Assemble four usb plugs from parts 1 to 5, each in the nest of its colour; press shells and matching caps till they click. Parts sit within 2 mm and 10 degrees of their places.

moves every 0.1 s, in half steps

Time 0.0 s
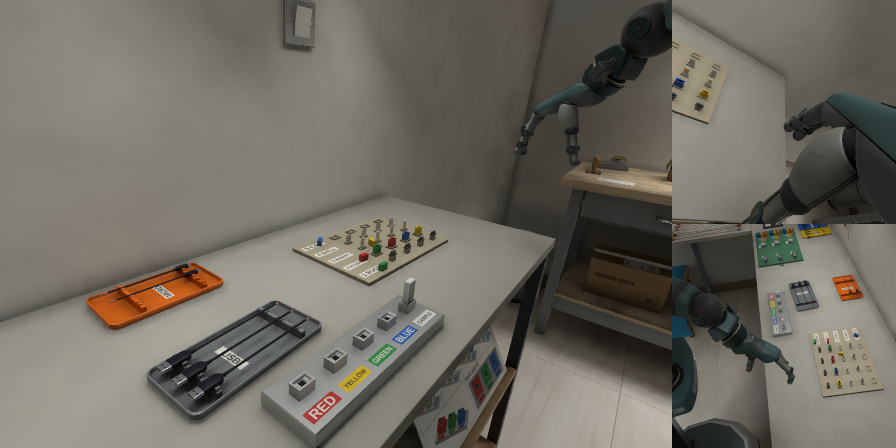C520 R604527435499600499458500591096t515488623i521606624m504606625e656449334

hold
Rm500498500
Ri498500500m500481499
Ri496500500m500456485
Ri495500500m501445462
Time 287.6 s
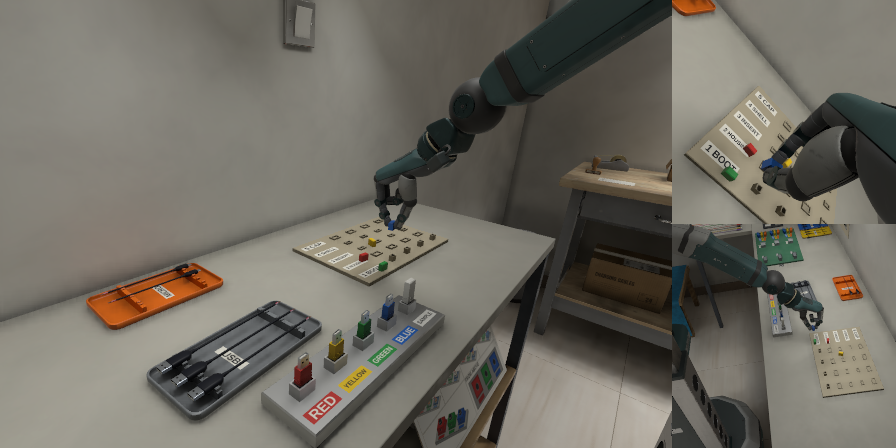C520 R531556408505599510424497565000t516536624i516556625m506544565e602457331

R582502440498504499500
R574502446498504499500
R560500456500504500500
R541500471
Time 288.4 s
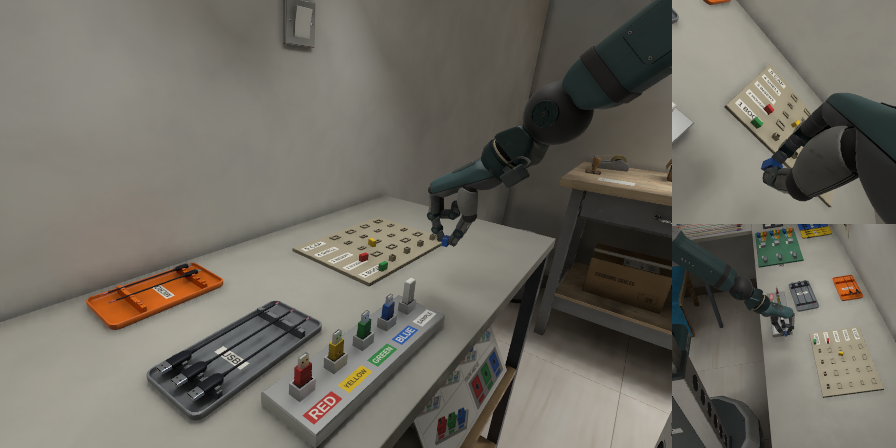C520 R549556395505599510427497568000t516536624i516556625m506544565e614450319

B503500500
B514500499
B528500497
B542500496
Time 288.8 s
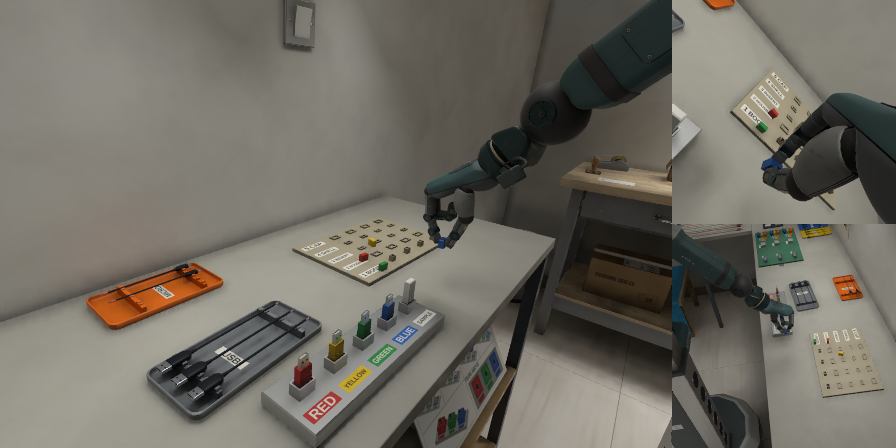C520 R545556391505599510427497568000t516536624i516556625m506544565e610450315

B552500495
B558500494
B559500494
B557500494
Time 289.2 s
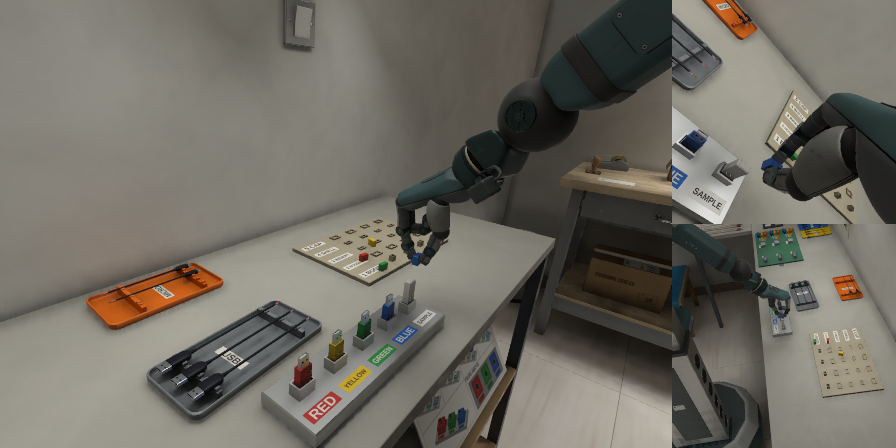C520 R531556373505599510428497569000t516536624i516556625m506544565e595450297

B549500495
B538500496
B525500497
hold
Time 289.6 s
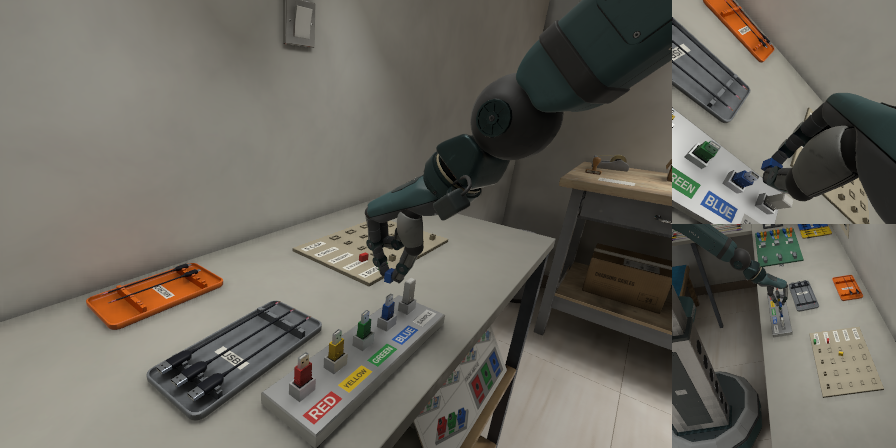C520 R521556361506599510429497570000t516536624i516556625m506544565e584450284

hold
hold
hold
hold
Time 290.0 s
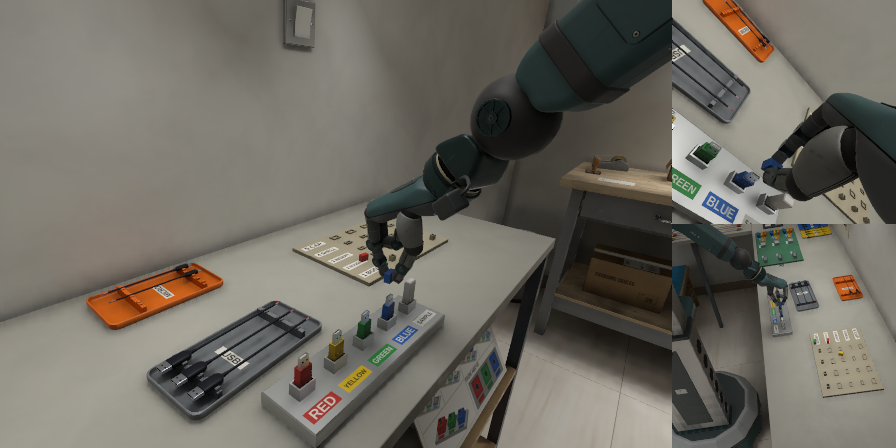C520 R521556361505599510429497570000t516536624i516556625m506544565e584450284

hold
hold
R504512501499502502500
R508524502499506504500
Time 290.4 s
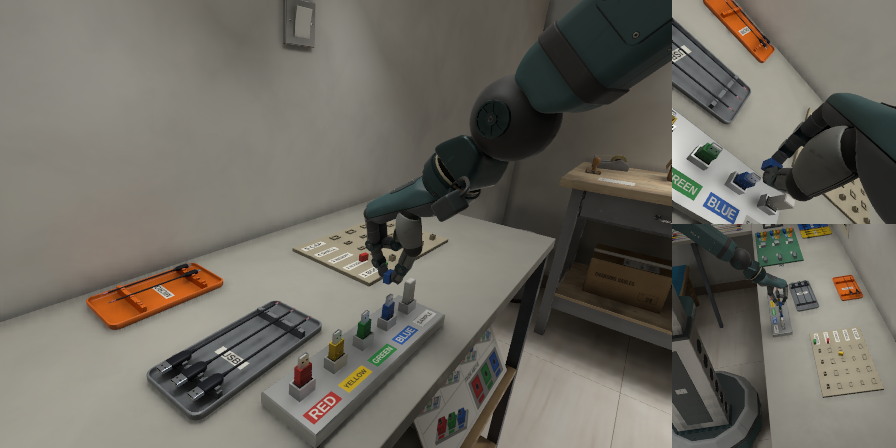C520 R521557361505599510429497571000t516536624i516556625m506544565e583450284

R505524504
R502518501
hold
hold
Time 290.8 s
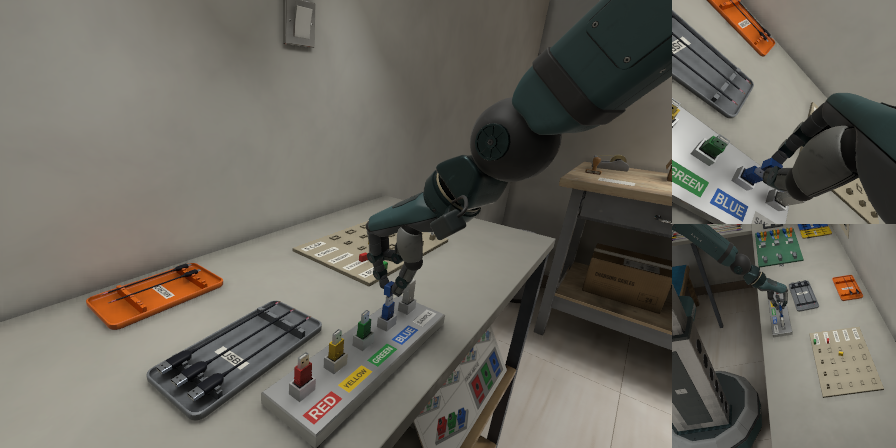C520 R522561362504600509431496572000t516536624i516556625m506544565e582451286

R502500501
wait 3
R500502500
R500504500500498500500
R499506502
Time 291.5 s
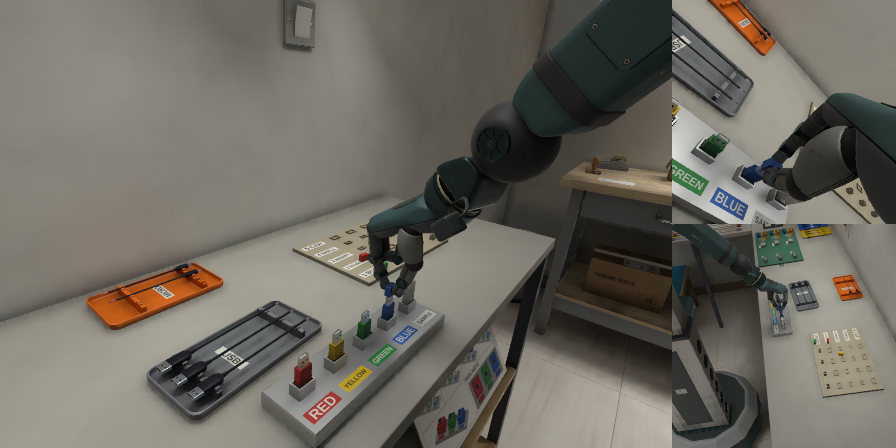C520 R522561362504599509430496572000t516536624i516556625m506544565e582451286

R499506502
R500508500500500500500
R500510500
hold
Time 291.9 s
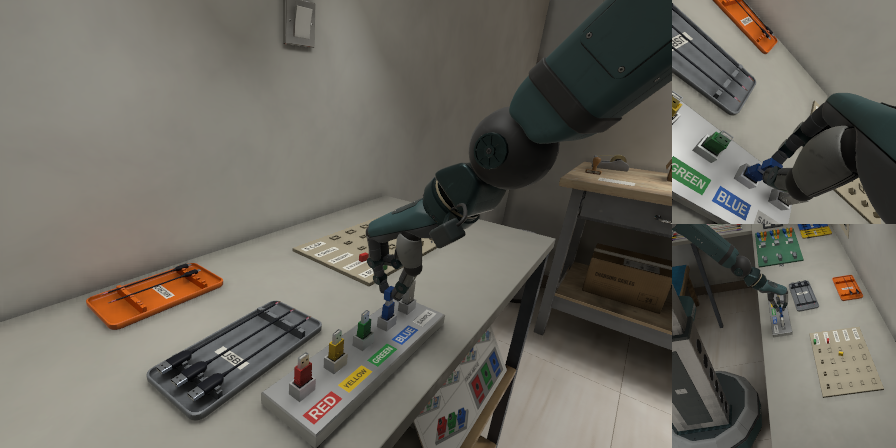C520 R522563362505599509430496572000t516536624i516556625m506544565e581452287

hold
hold
R501502498
R500506500
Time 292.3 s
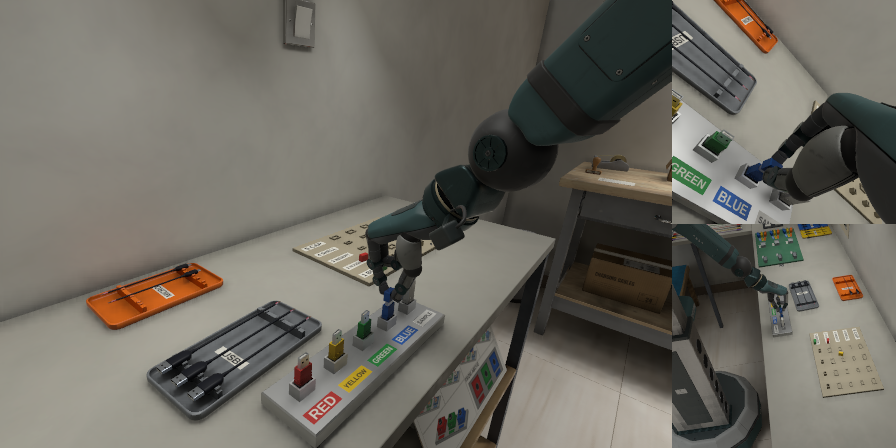C520 R522564362505599509430496572000t516536624i516556625m506544565e581452288

R500508500
R500506500
hold
hold
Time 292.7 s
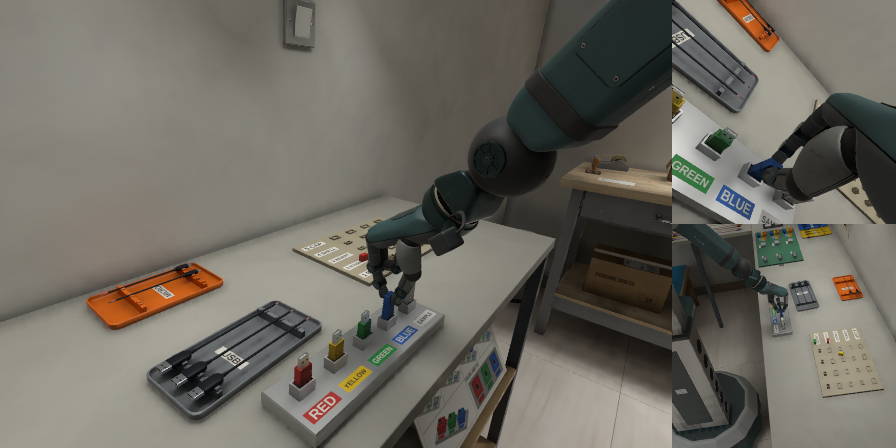C520 R522565362505599509430496572000t516536624i516556625m506544565e581452288

Rt500504499i500496499m500501500
Rt500501500i500498500m500501500
Rt500499500i500501500m500499500
Rt500497500i500503500m500499500
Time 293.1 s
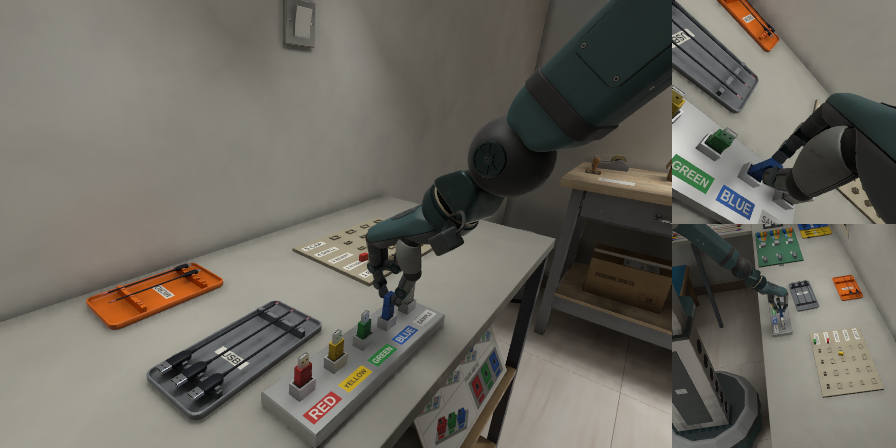C520 R522565362505599509430496572000t515535624i516557626m506544565e581452288

hold
hold
Ri500502500m500500502
Rt500499500m500500505
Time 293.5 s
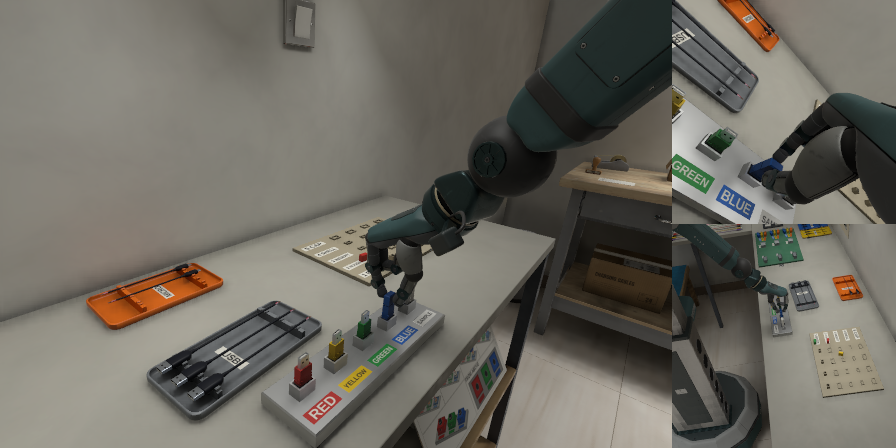C520 R522565362505599509430496572004t515533624i516560625m506543566e581452288

R500498500m500500504
R500492500i499501500
R500484500m500500502
R498482499m500500502
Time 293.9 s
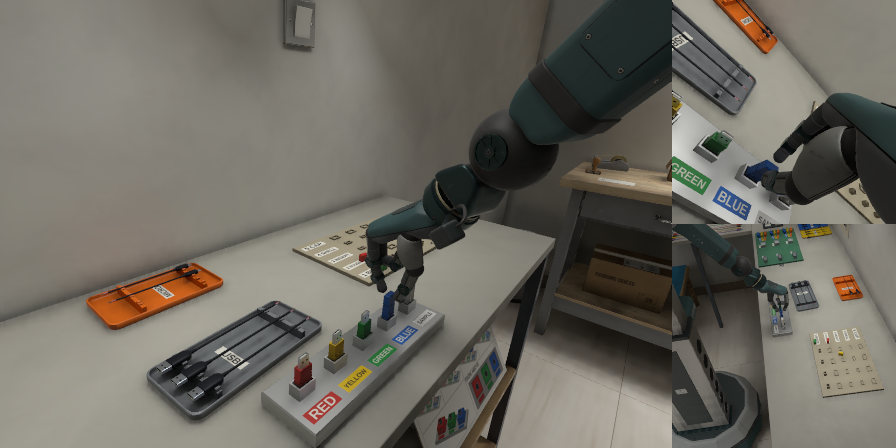C520 R522563362504599509430496572005t515533624i515562625m506543570e581452287

R498486499m500500502
R500492500m500500502
Rm500500502
Rm500500502
Rm500500502
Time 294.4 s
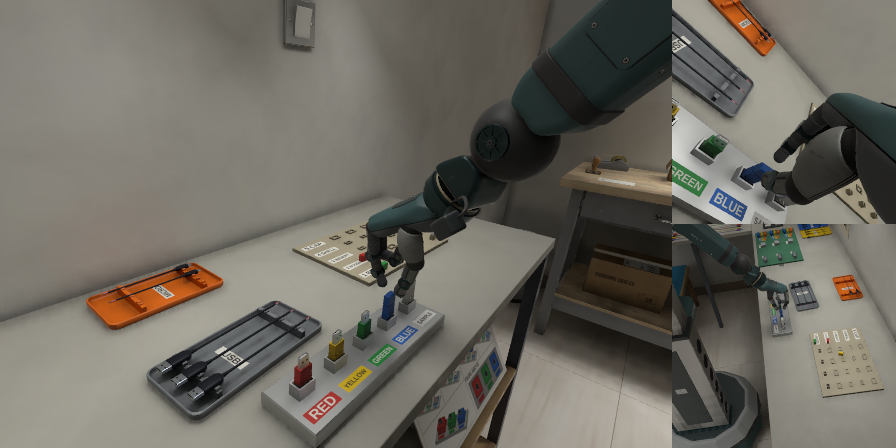C520 R522561362504599509430496572005t515533624i515562625m507543573e582451286

Rt500504500i501495500
hold
Ri501495500
Rt500503500i501495500
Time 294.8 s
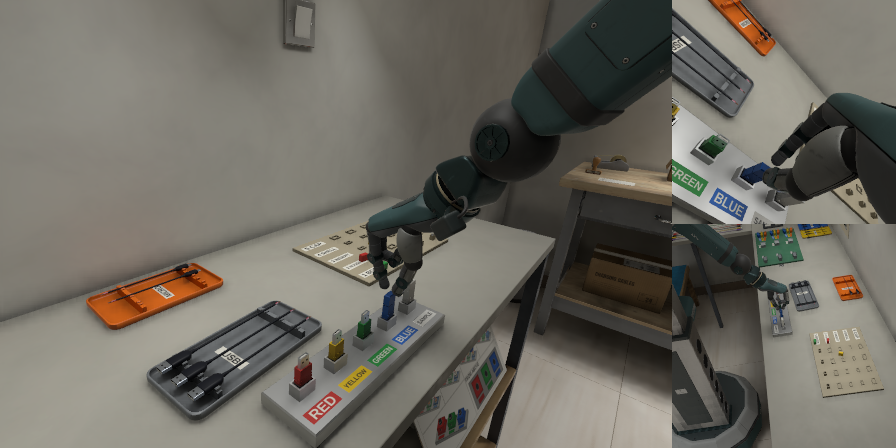C520 R522561362505599509430496572000t515536624i516557626m507543574e582451286

Rt499503500i500495500
Rt499503500i500495499
Rt500504500
Ri500498500
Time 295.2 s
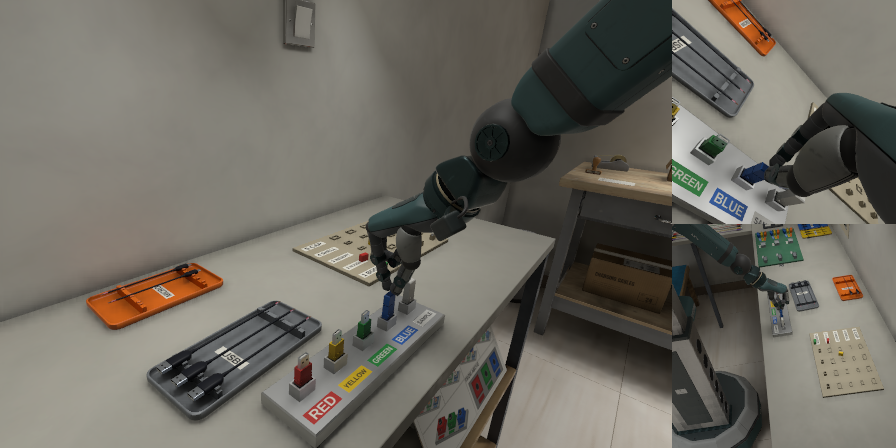C520 R522561362505599509430496572000t515539624i517552625m507543574e582451286

Rt500504500
R500506500t501505498i501495498
R500512500t501512496i502487495m500500497
R500518500t501505498i501494498
